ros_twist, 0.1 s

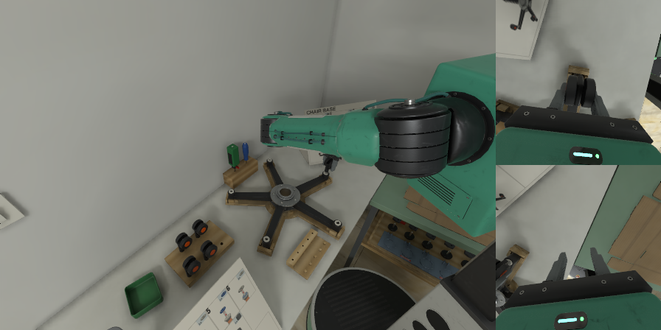R 452 -208 167, 0 0 -100, -45 -89 0, 47. L 532 22 108, 0 1 -100, -97 -23 0, 42. Base. Camera -168 610 852, 74 -19 -65, -30 -95 -5

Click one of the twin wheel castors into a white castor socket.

right_twist: {linear: {x: 0.000, y: 0.000, z: 0.000}, angular: {x: 0.00, y: 0.00, z: 0.00}}
right_gripper: {position: 0.047}
left_twist: {linear: {x: -0.001, y: 0.002, z: -0.009}, angular: {x: 0.00, y: 0.00, z: 0.00}}
left_gripper: {position: 0.033}
cmd_vel: {linear: {x: 0.000, y: 0.000}, angular: {z: 0.00}}
